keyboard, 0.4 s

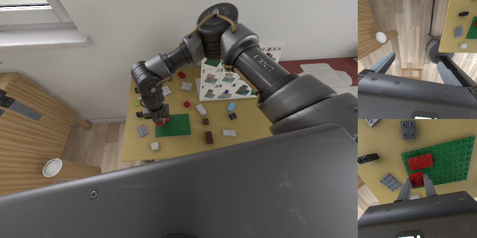R -98 564 280, 0 100 0, 100 0 9, 31. L -467 306 176, 0 100 0, 99 0 -12, 110. Camera 626, 0 89 46, 100 0 0

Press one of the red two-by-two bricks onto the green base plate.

R> f1 x15
